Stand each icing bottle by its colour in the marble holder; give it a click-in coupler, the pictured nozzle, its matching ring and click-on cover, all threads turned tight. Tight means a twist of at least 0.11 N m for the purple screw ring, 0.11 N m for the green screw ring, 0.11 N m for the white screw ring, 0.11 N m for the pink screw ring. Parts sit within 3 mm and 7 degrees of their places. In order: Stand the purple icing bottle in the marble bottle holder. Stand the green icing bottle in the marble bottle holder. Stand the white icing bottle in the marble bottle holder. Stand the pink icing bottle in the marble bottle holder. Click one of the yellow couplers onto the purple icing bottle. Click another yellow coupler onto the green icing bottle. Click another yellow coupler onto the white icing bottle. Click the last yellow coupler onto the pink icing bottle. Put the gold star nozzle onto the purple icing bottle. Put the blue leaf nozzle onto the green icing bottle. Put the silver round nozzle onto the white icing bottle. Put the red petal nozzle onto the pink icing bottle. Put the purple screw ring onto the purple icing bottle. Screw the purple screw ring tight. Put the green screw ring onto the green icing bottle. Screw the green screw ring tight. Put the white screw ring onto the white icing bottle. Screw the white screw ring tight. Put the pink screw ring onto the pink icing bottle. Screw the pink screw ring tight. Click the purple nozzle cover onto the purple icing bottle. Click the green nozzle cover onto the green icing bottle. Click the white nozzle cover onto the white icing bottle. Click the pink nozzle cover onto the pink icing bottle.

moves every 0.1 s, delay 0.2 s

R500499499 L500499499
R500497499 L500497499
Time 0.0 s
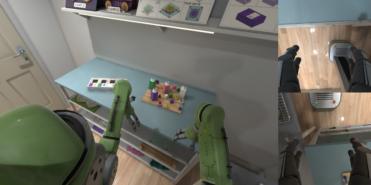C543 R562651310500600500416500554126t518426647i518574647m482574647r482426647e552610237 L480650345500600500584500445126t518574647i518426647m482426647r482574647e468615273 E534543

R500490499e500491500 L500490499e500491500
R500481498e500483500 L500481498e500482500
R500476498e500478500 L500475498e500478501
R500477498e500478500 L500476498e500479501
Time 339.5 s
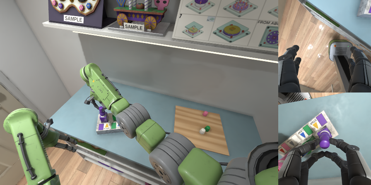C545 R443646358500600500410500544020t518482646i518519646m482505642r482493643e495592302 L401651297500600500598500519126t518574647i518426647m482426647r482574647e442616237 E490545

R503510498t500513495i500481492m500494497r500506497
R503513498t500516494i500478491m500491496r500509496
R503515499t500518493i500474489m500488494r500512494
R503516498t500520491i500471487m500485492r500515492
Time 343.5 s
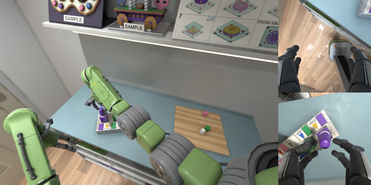C545 R443649358500600500410500544040t518472647i518529647m482527647r482473646e495594301 L401650297500600500598500519126t518574647i518426647m482426647r482574647e442616237 E490545

R507470502
R514468507
R526478515
R537492521
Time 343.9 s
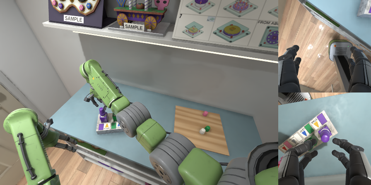C545 R443641359500600500410500544040t518472647i518528647m482528647r482473647e495591302 L401651297500600500598500519126t518574647i518426647m482426647r482574647e442616237 E490545

R541505521
R540510520
R537511516
R535509513
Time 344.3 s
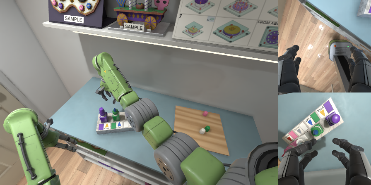C545 R458637368500600500410500544040t518472647i518528647m482528647r482473647e502590306 L401650297500600500598500519126t518574647i518426647m482426647r482574647e442616237 E490545

R540508512
R548508513e525507504 Le499501501
R554509512
R556509509
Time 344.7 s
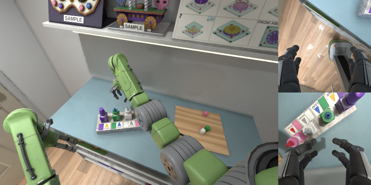C545 R475642375500600500410500544040t518472647i518528647m482528647r482473647e510594308 L401651297500600500598500519126t518574647i518426647m482426647r482574647e442616237 E490545

R557510505
R556508503
R556508499
R555508496
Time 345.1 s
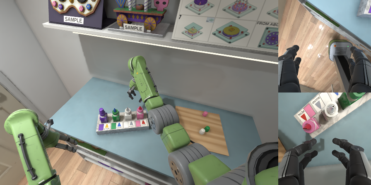C545 R498647379499600500410499544040t518472647i518528647m482528647r482473647e522600308 L401651297500600500598500519126t518574647i518426647m482426647r482574647e442617237 E490545

R555509492
R555509490
R554509488
R554508486
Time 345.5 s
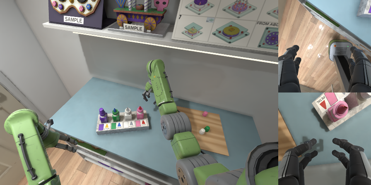C545 R522651378499600500410499544040t518472647i518528647m482528647r482473647e534606305 L401651297500600500598500519126t518574647i518426647m482426647r482574647e442617237 E490545

R553509484
R553509483
R553509482
R552508480
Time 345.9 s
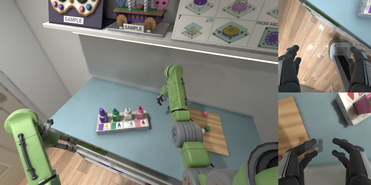C545 R545655373499600500410499544040t518472647i518528647m482528647r482473647e545611298 L401651297500600500598500519126t518574647i518426647m482426647r482574647e442617237 E490545

R551509479
R551509479500501499500
R551509479
R551508479
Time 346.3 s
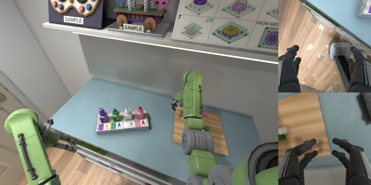C545 R565658366499600500410499544040t518472647i518528647m482528647r482473647e554615292 L401651297500600500598500519126t518574647i518426647m482426647r482574647e442617238 E490545

R551508478
R550509478
R550509479
R548509480
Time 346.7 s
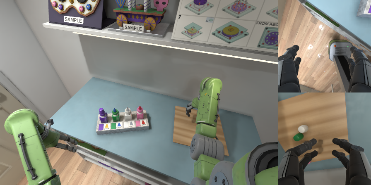C545 R590663356500600501410499544040t518472647i518528647m482528647r482473647e562617286 L401651297500600500598500519126t518574647i518426647m482426647r482574647e441617238 E490545

R541511483
R531514487
R518516492
R508514496
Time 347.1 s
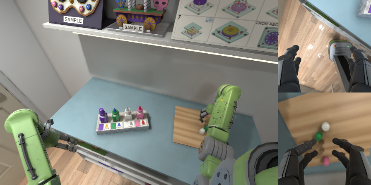C545 R609668349499600500410499544040t518472647i518528647m482528647r482473647e569618284 L401651297500600500598500519126t518574647i518426647m482426647r482574647e441617238 E490545

R502508498
R500502499
hold
hold
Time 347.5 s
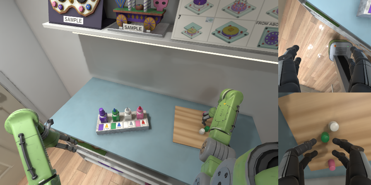C545 R613673348500600500410500544040t518472647i518528647m482528647r482473647e571621283 L401651297500600500598500519126t518574647i518426647m482426647r482574647e441617238 E490545

hold
hold
R499499499
R497499499
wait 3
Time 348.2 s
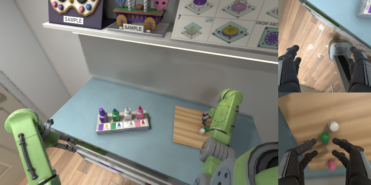C545 R612673348500600500410500544040t518472647i518528647m482528647r482473647e571621283 L401651297500600500598500519126t518574647i518426647m482426647r482574647e441617238 E490545

R500508499
R500517500499500500500
R500518500
R499514499
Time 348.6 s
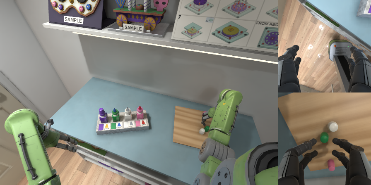C545 R612674348500600500410500544040t518472647i518528647m482528647r482473647e571621283 L401651297500600500598500519126t518574647i518426647m482426647r482574647e441617238 E490545

R499508498
hold
hold
hold
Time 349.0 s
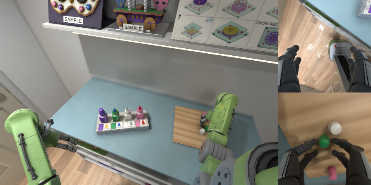C545 R612681348500600499410500544040t518472647i518528647m482528647r482473647e571624283 L401651297500600500598500519126t518574647i518426647m482426647r482574647e441617238 E490545

Rt500504500i500497500m500497500r500503500
Rt500509500i500492500m500491500r500509500
Rt500513500i500488500m500488500r500512500
Rt500506500i500488500m500489500r500511500
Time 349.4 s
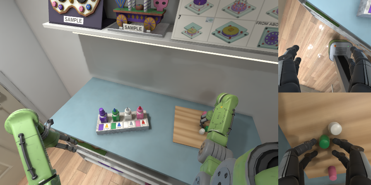C545 R612681348500600499410500544039t518473647i518528647m482528647r482473647e571624283 L401651297500600500598500519126t518574647i518426647m482426647r482574647e441617238 E490545

Rt500503500i500499500m500494500r500506500
Rt500504498i500496498m500498499r500502499
Rt500510496i500490496m500493496r500507496
Rt500513495i500483494m500487494r500513494
